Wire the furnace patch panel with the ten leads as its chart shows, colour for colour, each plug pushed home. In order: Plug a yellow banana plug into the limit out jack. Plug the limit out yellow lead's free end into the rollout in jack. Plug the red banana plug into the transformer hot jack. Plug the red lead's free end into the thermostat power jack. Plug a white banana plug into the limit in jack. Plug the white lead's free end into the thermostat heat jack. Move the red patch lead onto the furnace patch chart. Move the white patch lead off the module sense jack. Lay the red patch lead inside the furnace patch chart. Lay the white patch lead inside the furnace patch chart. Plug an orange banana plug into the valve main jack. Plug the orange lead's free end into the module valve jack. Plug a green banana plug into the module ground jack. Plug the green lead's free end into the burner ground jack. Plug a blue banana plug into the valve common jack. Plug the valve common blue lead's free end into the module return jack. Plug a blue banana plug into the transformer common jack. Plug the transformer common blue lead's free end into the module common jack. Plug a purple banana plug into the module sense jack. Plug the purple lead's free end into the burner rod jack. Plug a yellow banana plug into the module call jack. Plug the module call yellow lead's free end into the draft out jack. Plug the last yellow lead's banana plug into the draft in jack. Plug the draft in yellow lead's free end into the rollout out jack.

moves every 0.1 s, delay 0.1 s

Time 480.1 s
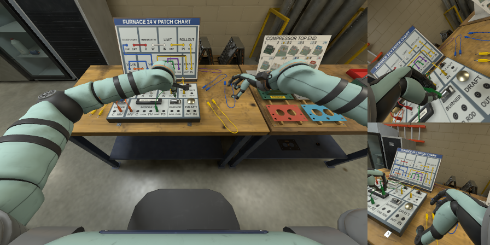C554 R550583352442581500497498600036t512506595i513573595m505536563e624552271 L488598368504599514496514401004t512470605i520454606m505453605e417559308 E500549

R513504510502486488500 L486523488500499502500
R512503509502488489500 L493523491e496510496
R510503507501490491500 L497522495
R507501505501493493500 L498515498
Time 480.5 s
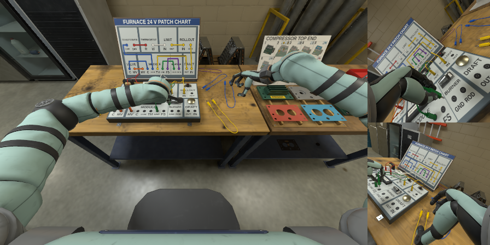C554 R557585356458590491476498597036t512506595i513573595m505536563e621552275 L482608364500599514498514401004t512470605i520454606m505453605e412564305 E500549

R503500502501495495500 L499509498
R501499500
hold
hold
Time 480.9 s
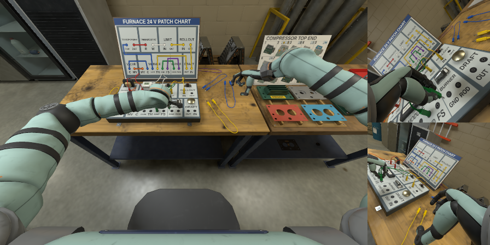C554 R559586358465593488468500595036t512506595i513573595m505536563e620552277 L482614364500599514498514401004t512470605i520454606m505453605e412567304 E500549

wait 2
L499499499
R498498499
hold
R498499498
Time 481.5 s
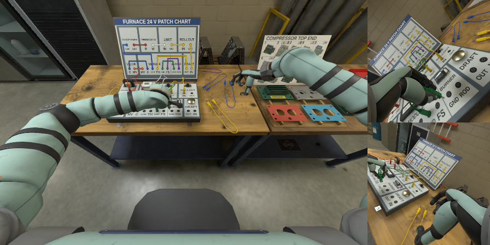C554 R559586358465593489468500595036t512506595i513573595m505536563e620552278 L482614364500599514498514401004t512470605i520454606m505453605e412567304 E500549

Lt503485495i498511496m500508496
hold
hold
Lt502487496i498506498m499504498
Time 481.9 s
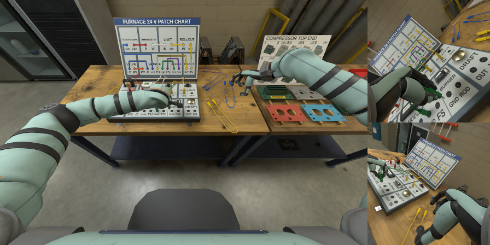C554 R559587358465593489468500595036t512506595i513573595m505536563e620552278 L482614364500599514498514401003t512470605i521456606m506453605e412567304 E500549

Li498505498
L504500500502500501500
L513504501504499503500i498506497m500505497
L512506502503499504500
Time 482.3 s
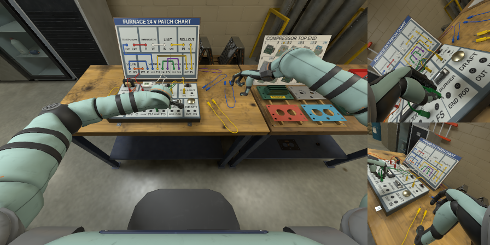C554 R559586358465593489468500595036t512506595i513573595m505536563e620552278 L483614364499599516498516401004t512470605i521455606m505452605e413567304 E500549

R500498499 L504507504
L497507504
L495506504
L496504503
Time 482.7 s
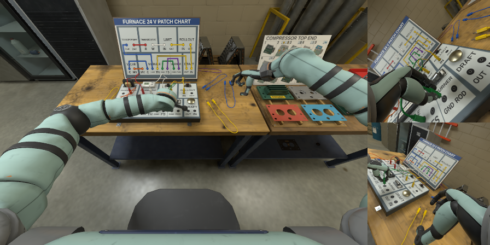C554 R559586358465593489468500595036t512506595i513573595m505536563e619552278 L485618366496598517498517401004t512470605i520454605m505452605e418570305 E500549

L497503502
L498503501
L499506499
L499507498t503486495i498508497m500507497
